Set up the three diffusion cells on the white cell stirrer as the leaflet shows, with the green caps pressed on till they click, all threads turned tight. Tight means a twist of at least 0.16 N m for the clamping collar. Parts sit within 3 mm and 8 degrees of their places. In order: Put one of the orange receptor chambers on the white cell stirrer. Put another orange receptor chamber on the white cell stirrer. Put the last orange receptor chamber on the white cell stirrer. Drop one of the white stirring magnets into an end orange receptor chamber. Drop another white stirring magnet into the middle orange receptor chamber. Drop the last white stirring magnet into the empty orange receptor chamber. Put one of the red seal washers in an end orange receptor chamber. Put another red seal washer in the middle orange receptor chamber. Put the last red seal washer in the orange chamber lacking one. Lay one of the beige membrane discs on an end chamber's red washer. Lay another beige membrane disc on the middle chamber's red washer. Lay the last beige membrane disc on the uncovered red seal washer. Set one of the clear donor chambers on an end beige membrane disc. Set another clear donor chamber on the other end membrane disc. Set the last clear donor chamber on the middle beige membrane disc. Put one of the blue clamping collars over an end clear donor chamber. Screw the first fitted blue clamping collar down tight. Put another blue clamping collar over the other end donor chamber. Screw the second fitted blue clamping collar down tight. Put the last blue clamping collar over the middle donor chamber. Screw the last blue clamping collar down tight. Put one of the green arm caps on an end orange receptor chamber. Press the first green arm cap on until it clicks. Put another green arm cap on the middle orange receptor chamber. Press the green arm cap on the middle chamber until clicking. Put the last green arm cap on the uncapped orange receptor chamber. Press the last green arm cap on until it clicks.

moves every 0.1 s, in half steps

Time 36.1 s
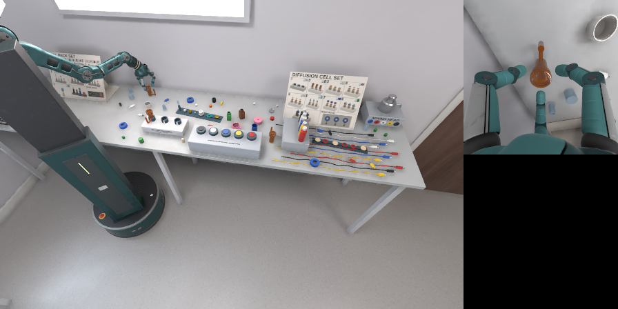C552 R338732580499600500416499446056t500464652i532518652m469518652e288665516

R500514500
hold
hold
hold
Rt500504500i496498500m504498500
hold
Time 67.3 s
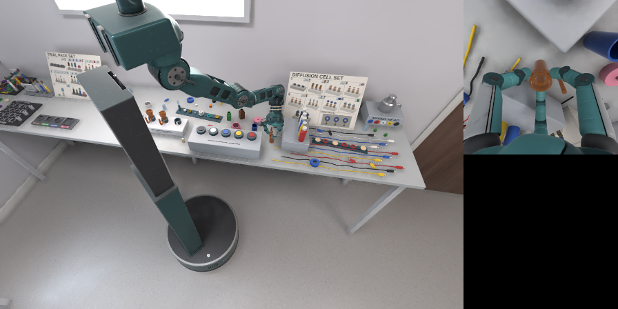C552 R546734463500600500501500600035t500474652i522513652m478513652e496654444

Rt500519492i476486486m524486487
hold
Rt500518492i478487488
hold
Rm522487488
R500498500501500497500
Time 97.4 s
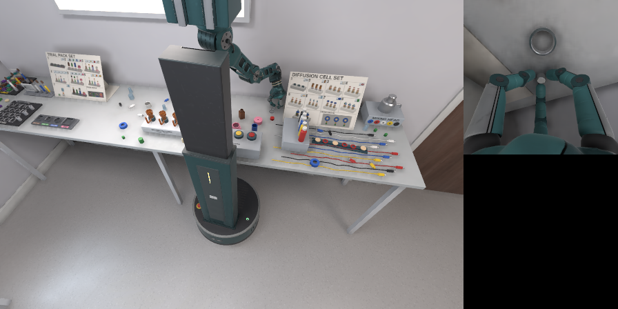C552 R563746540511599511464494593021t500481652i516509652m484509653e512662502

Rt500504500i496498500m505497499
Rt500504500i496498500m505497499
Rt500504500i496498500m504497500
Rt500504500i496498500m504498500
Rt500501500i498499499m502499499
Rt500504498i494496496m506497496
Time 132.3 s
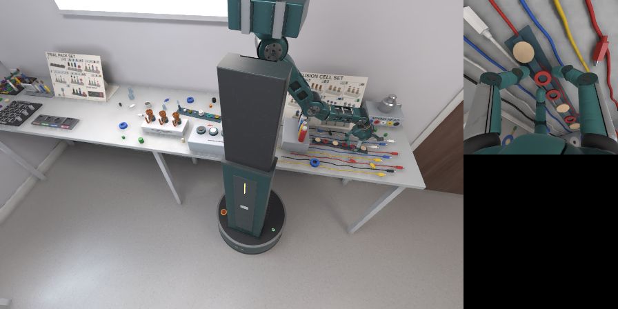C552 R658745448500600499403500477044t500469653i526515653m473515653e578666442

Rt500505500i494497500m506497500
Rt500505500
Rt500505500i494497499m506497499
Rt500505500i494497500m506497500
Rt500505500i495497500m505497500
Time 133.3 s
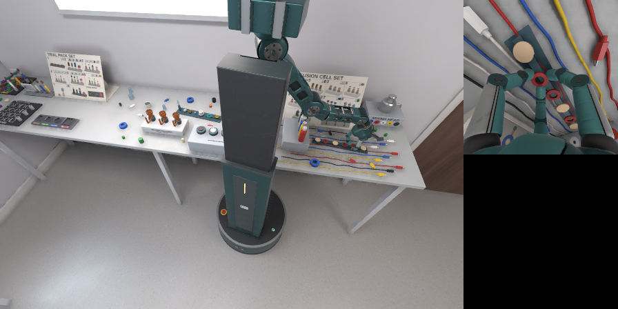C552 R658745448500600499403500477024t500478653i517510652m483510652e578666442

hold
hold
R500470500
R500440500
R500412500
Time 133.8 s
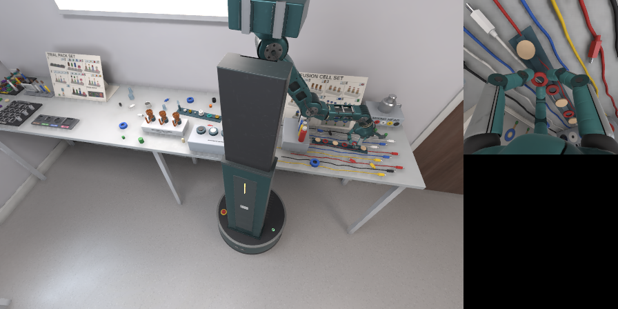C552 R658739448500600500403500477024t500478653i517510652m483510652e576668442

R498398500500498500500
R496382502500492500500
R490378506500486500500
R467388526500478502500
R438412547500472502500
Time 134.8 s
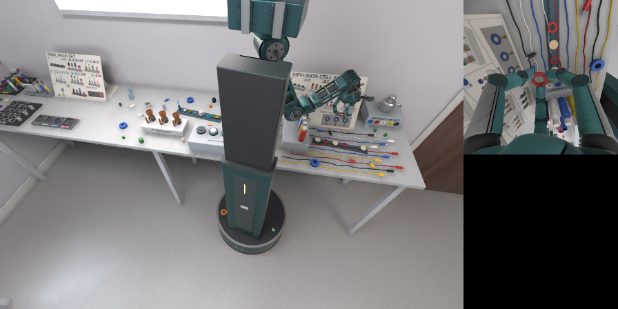C552 R630703469501600499421501438024t500478653i517510652m483510652e558677447

R394500581500452502500
R394500581500448502500
R392500583500446502500
R390500583502444502500
R392500581502444502500
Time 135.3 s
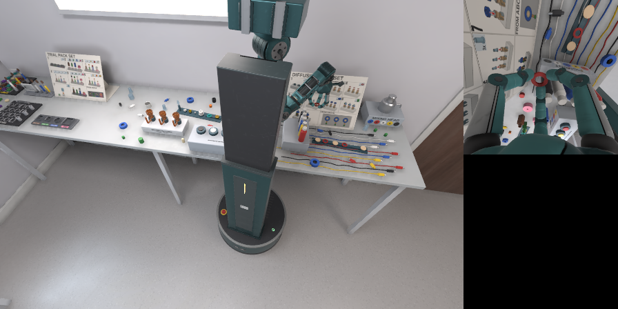C552 R602703490501600499457500410024t500478653i517510652m483510652e544681449

R392500581500442502500
R392500583500440504500
R392500583500438504500
R392500581500438502500
R388500578502438502500
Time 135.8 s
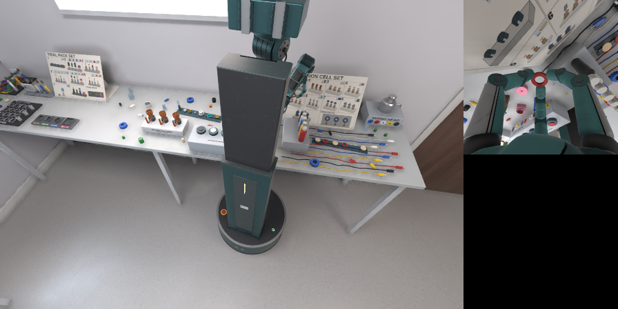C552 R575702510501600499508499400024t500478653i517510652m483510652e538682453

R385498572502438502500
R379498560500438502500i494496497m506495497
R374500550500438502500i494496497m506495497
R370500538502438504500i494496497m506495497
R369500526502438502500i494495497m506495497
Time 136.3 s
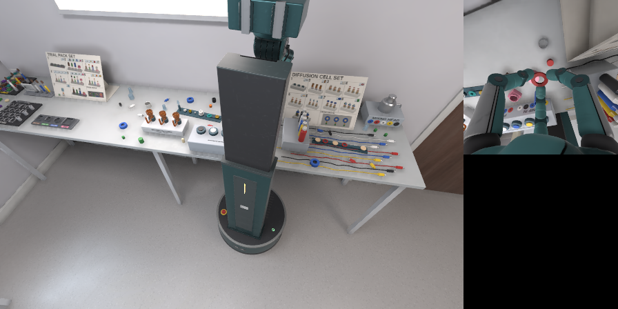C552 R544702524501600500559499419024t500478653i517510652m483510652e534681459

R367498515502438502500i494495497m506495497
R364498503504438502500i494495497m506495497
R365498489504438504500i494495497m506495497
R367500478504438504500i494495497m506495497
R368500470504438504500i494495497m505495497
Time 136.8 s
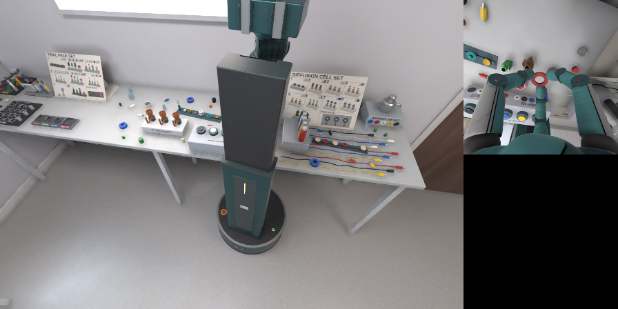C552 R510701524501600503592500462024t500478653i517510652m483510652e526681461

R368500466504438504500i494495497m505495497
R370500464502440502500i495495497m505495497
R370498464500440502500i495495497m506495497
R368498462500440502500i495495497m505495497
R368500462498442502500i495495497m505495497
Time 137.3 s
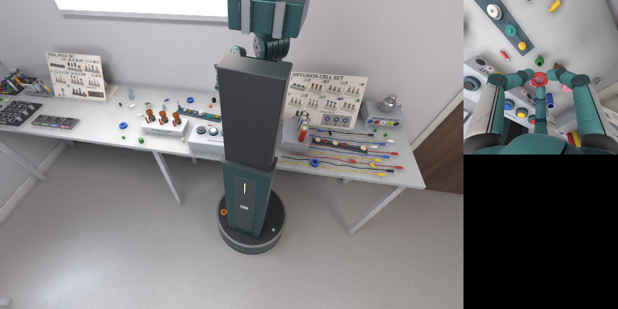C552 R477701515498600505599501515024t500478653i517510652m483510652e517680464

R368500462498446502500i495495497m505495497
R368498464500448502500i495495497m505495497
R368498464500450500500t500506497i495495497m505495497
R368500462500452500500i495495497m505495497
R370500462498456500500i495495498m505495498
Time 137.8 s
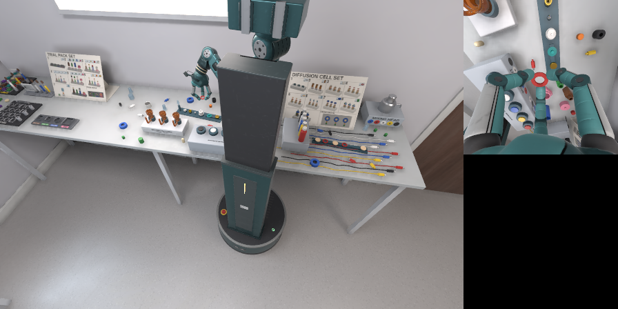C552 R443701505498600504582500557024t500479652i517510652m483510652e499673470

R370498462498458500500i495495498m505495498
R374498464496460498500i495495498m505495498
R382500468496464496500i494495497m506495497
R398506471498470496500i494495497m506495497
R421514478498478498500i494495497m506495497
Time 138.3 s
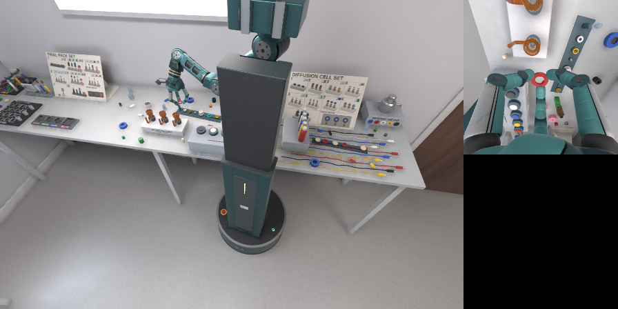C552 R413701496501600501558499581024t500479652i517510652m482510652e476658475

R453512486i494495497m506495497
R484504497500496502500i494495497m506495497
Ri494495497m506495497
Ri494495497m506495497
R502500500i494495497m506495497
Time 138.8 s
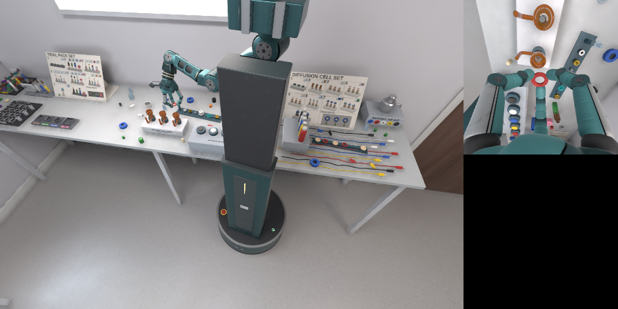C552 R407703495501600500554500584024t500479652i517510652m482510652e471654475

Ri494495497m506495497
R496508498i494495497m506495497
R488522497i494495497m506495497
R488526495500498500500i494495497m506495497
R492514496i494495497m506495497
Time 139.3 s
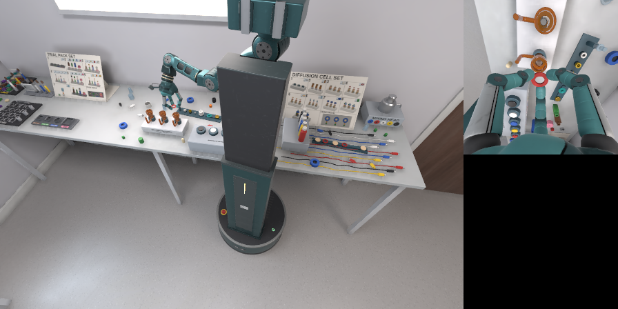C552 R405706494501600500554500584024t500479652i517510652m482510652e471653475

Ri494495497m506495497
Ri494495497m506495497
R502500500i494495497m506495497
R502510500i494495497m506495497
R502528500i494495497m506495497
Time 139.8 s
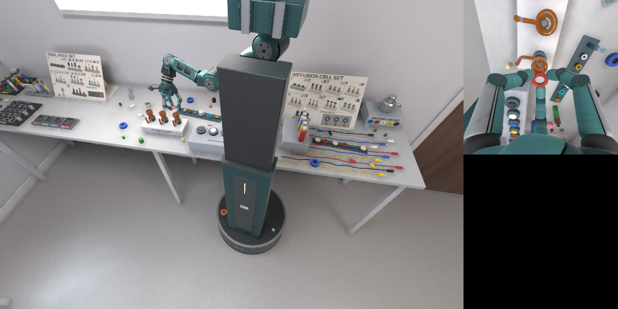C552 R405707494501600500553500585024t500479652i517510652m482510652e470653475

R500540500500500502500i494495497m506495497
R500542498t500505498i494495497m506495497
R500534498i494495497m506495497
R500526500i494495497m506495497
R500516500i494495497m506495497
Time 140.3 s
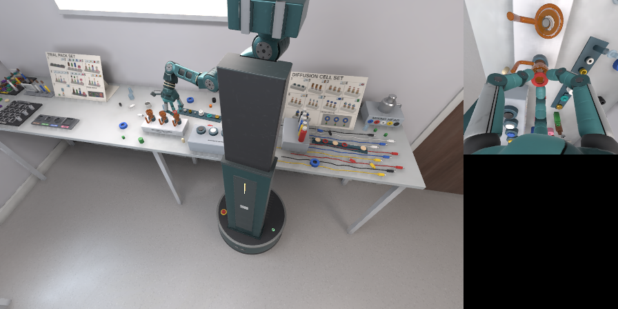C552 R405716494500600500553500585024t500479652i517510652m482510652e471653475

Ri494495497m506495497
Ri494495497m506495497
Ri494495497m505495498
Ri494495497m505495498
Rt500503499i497498499m503497499
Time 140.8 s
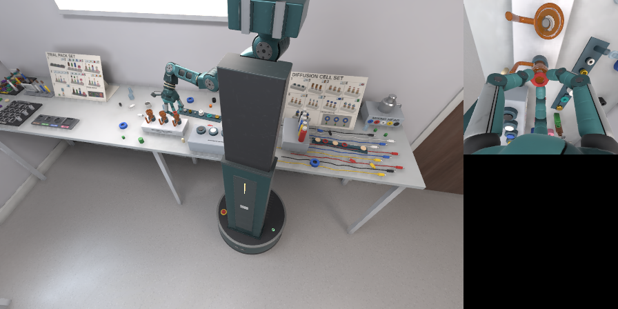C552 R405717494500600500553500585024t500478652i517510652m483510652e471653475

Rt500499500i500500501m501500500
Ri501500500m499500500
Rt500499500i501501500m498501500
Rt500498500i502501499m498501500
Rt500497500i502501500m497502500
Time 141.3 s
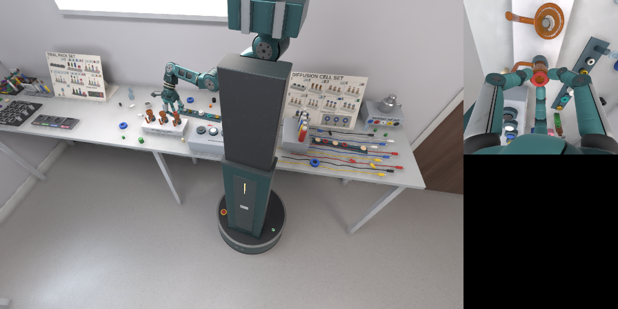C552 R405717494500600500553500585029t500476652i519511653m481511652e471653475

Rt500497500i503502500m496502500
Rt500499500m496503500
Rm496502500
Ri502501500m498501500
Rt500499500
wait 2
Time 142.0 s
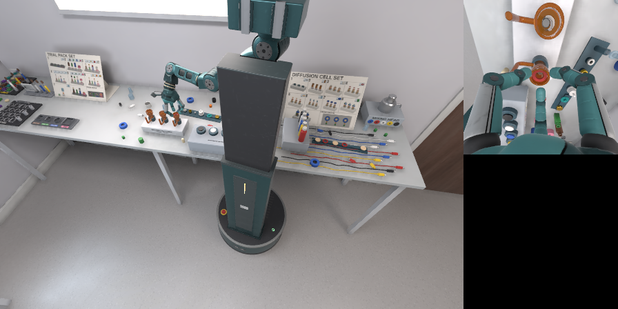C552 R405717494500600500553500585037t500473652i523513653m476514652e471653475

hold
R500472500t500496500i504502499m497502500
R502442502500500502500
R510416504502504508500i503502500
R526410507505508514500
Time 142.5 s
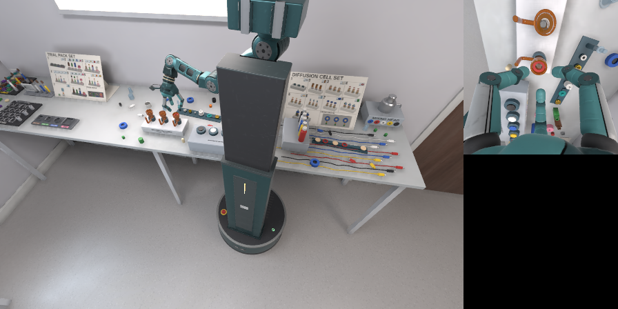C552 R406705494496600501555501584045t500469652i526515652m474515652e473655474

R557424515509512518500
R587446524509516520500
R612472533509522518500
R624490536509526516500
R628500538507530514500
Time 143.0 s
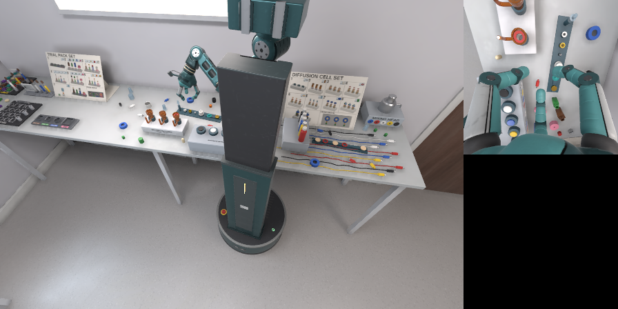C552 R430695502481597512568504573045t500469652i527515653m473515652e493671470

R628502538506532510500
R628502540504534508500
R628504540504536506500
R626502538502538504500
R626502538502540502500
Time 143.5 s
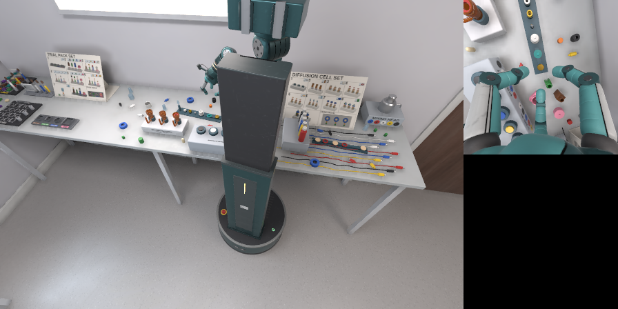C552 R463694512479595522587508549045t500469652i527515653m473515652e514680462

R626502540502542500500
R624502540502544500500
R624502540500546500500
R626502540500548500500
R626502538498548498500
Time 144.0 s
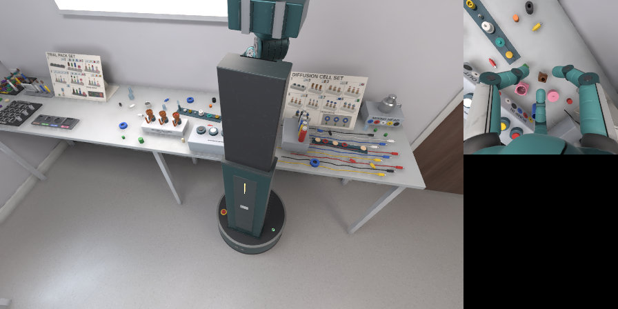C552 R495695522488595529599509511045t500469652i527515653m473515652e524682456

R628502536498548498500
R630500528496550498500
R631500518496550498500
R630500506496550498500
R630500492496548500500
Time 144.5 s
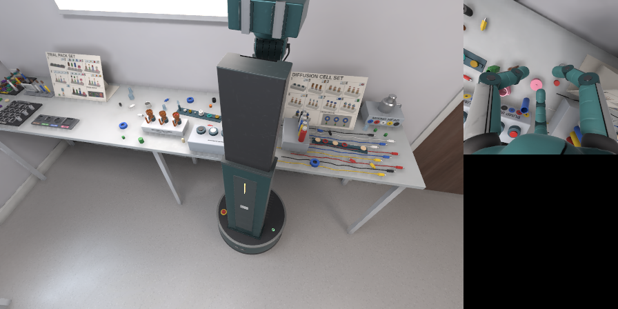C552 R529695526500596528595509469045t500469652i527515653m473515652e530682455

R629500476496550500500
R626502464496550500500
R622502450498550500500
R617502438498550498500
R609500427500552498500
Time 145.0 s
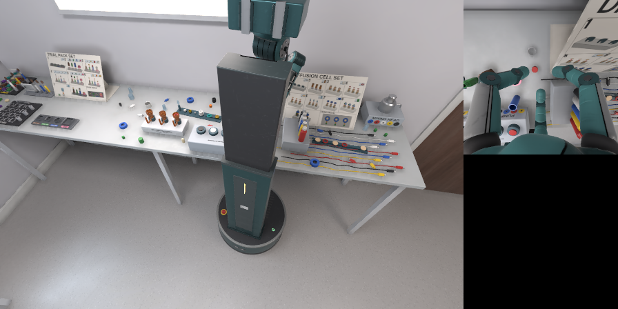C552 R560695513510597523573509432045t500469652i527515653m473515652e534682450

R604500419500552498500
R600500413500554500500
R600500413500554500500
R598502413498554500500
R600502413498554498500
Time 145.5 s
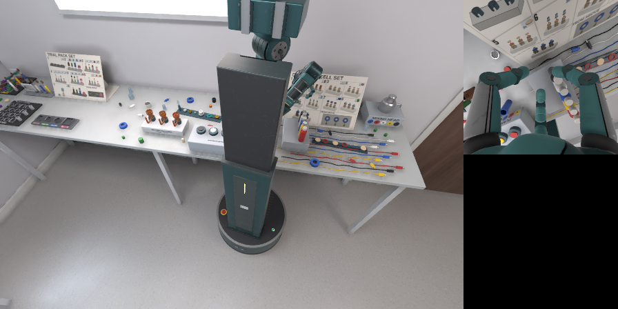C552 R585694491519597517534510406045t500469652i527515653m473515652e534683444

R600502411498554500500
R600500411498552502500
R600500411498548502500
R600502413498546504500
R598518415496542508500
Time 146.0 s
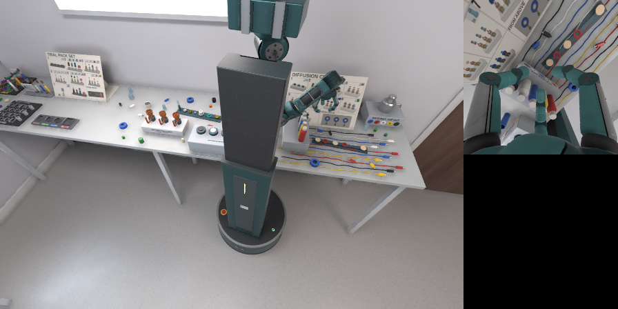C552 R610695468521598508491510401045t500469652i527515653m473515652e543682442

R590538421494538510500
R565574443495528514500
R538606468495516516500
R515622487495508518500
R506622498495506518500
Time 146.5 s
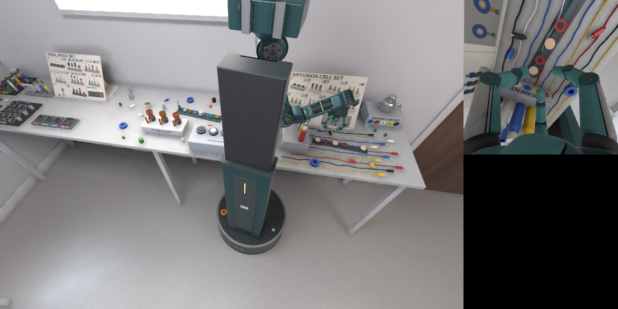C552 R621718458506600501473503404045t500469652i527515653m473515652e550680440

R502608500497504514500
R502592500498502510500
R500570500
R500554500
R498530500
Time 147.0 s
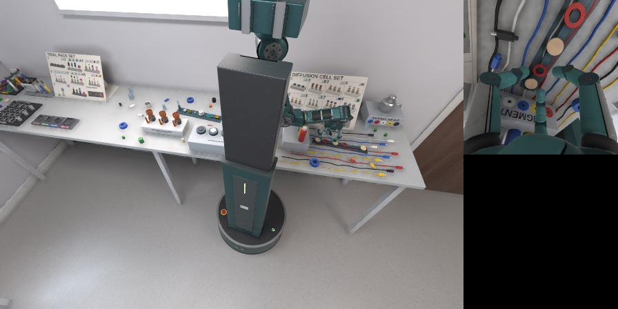C552 R622738458500600500471500404045t500469652i527515653m473515652e551680441

hold
R500502500
hold
hold
hold
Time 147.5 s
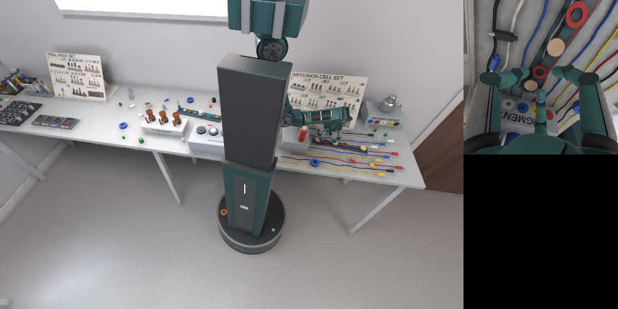C552 R622738458500600500471500404045t500469652i527515653m473515652e550680441

R500498500
R500504500
R498518498
R498530496
R498532496
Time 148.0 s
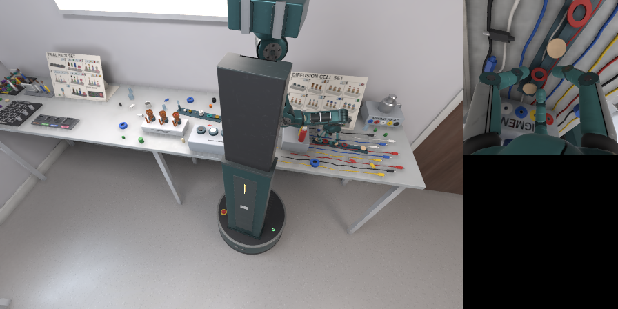C552 R621742457500600500471500404045t500469652i527515653m473515652e550680441

R500524498498500500500
hold
hold
hold
Rt500504500i496498500m503498500
Rt500505500
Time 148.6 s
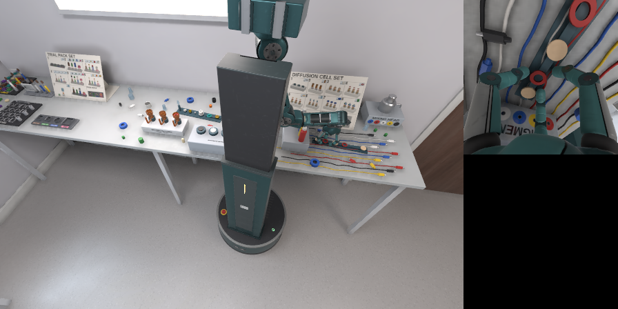C552 R621744457500600499471499404044t500470652i526515653m474515652e550680441

Rt500505500i495497500m503498500
Rt500505500i495497500m503498500
Rt500505500i495497500m503498500
Rt500505500i495497500m503498500
Rt500505500i495497500m503498500
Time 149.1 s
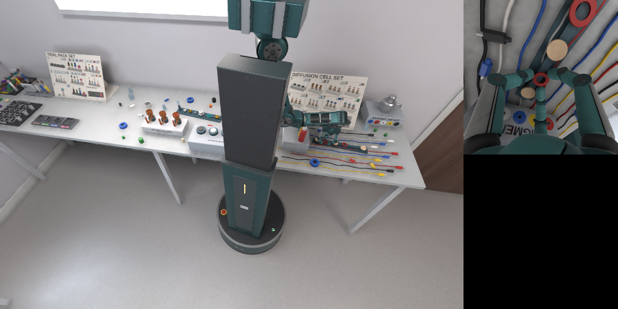C552 R621744457500600499471499404028t500478652i519511653m479512652e550680441

Rt500505500i495497500m503498500
Rt500501500i499499499m500500501
Rt500503498i495497497m504498498
Rt500505497i492496495m508496496
Ri493496497
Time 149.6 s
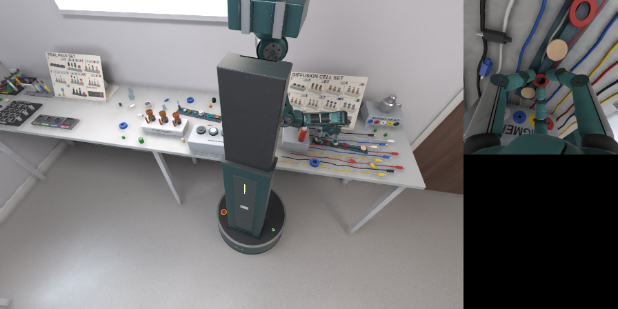C552 R621744457500600499471499404024t500481652i516509652m480512652e550680441

hold
hold
R500472500t500502499i496498498m504498498
R500442500
R500414500502500498500
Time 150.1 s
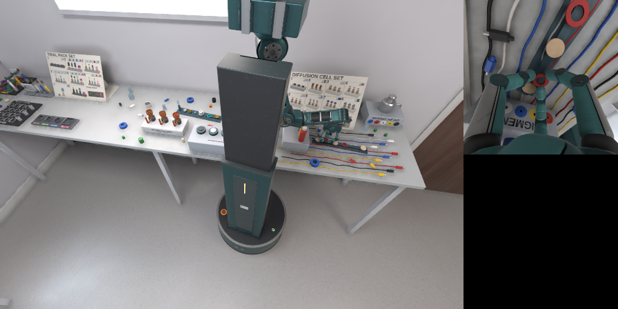C552 R621739457500600499471499404024t500481652i516509652m480512652e550680441

R498398500502502496500t500503499i495498498m505497498
R498382500502506494500t500504499i494497498m506497498
R498374500502508492500i494497497
R494370504502508492500t500504498i494497497
R485376513502506492500i494497497m506496497
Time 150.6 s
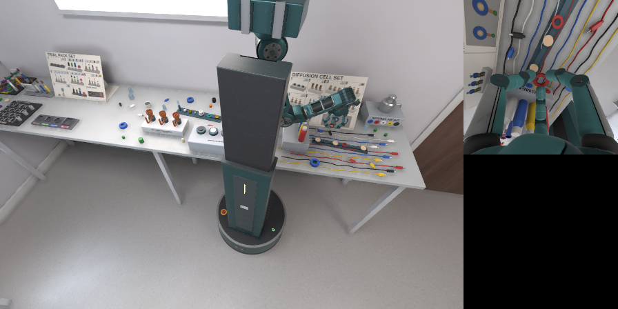C552 R621709457507600501467503406023t500481652i516509652m480512652e551680440

R458402538502498494500
R431434563502488496500
R410466582502478500500
R402488589502472502500
R400500591502468502500
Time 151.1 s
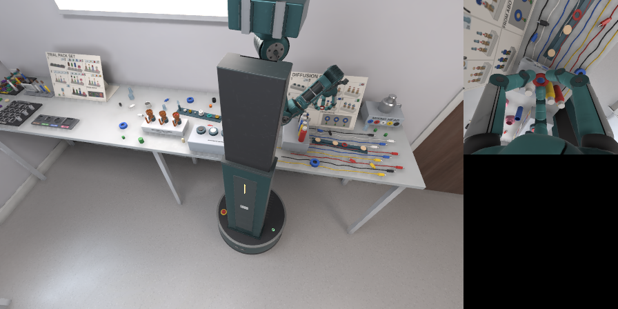C552 R603693473510599503479505402023t500481652i516509652m480511652e546681444

R402502591502466502500
R402502591502464502500
R402502591502462504500
R402502591502462504500
R402500591500462504500
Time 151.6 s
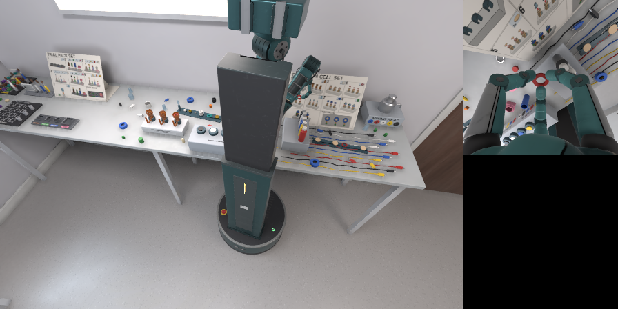C552 R578693496507599507510506401023t500481652i516509652m480511652e536682448

R400500591500462504500
R400500589498462504500
R398502583496464504500
R392502577496464506500
R383500568494466506500
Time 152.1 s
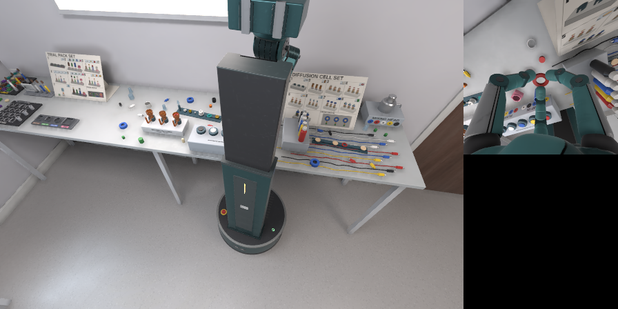C552 R552693518503600505541503409023t500481652i516509652m480511652e535681456

R377500556494466504500
R372502542494466502500
R371502530496466502500
R369500514498468502500
R366500503498468502500i494498498m506496498
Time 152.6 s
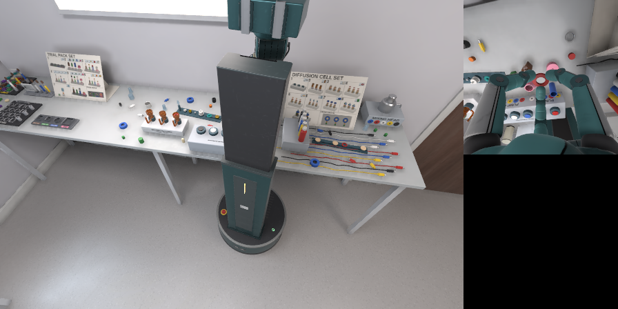C552 R519693527501600500566500425023t500481652i516509652m480511652e528680465

R367502490500468502500
R367502480500468502500
R370500472500470502500
R368500470500470502500i494498498m506495497
R370500470500472502500t500503499i494497497m505497498
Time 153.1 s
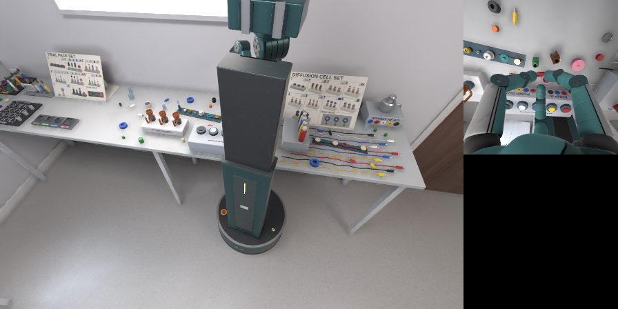C552 R485693522501600500584500446015t500484650i512507651m485509650e517679466

R370502468500472502500t500502500
R376502470500476502500t500497502i502501502m496502503
R419500480500486500500t500500502i501501503m499501503
Rt500501502
R500500500500498502500t500504501i497499501m503498501
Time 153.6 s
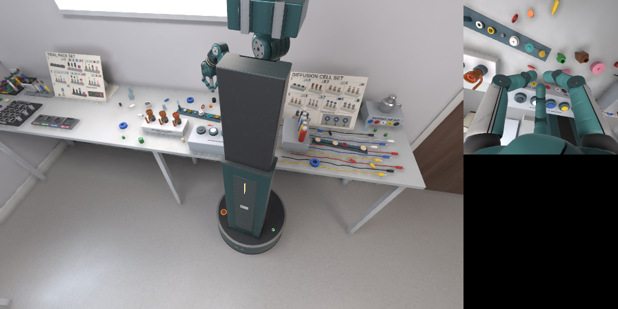C552 R461693516501600500592499460014t500485652i512507652m484509652e507677467

Rt500505500i496498500m504498500
Rt500505500i496498500m505497500
R500500500t500505500i496497500m505497500
Rt500505500i496497500m505497500
Rt500505500i496498500m505497500
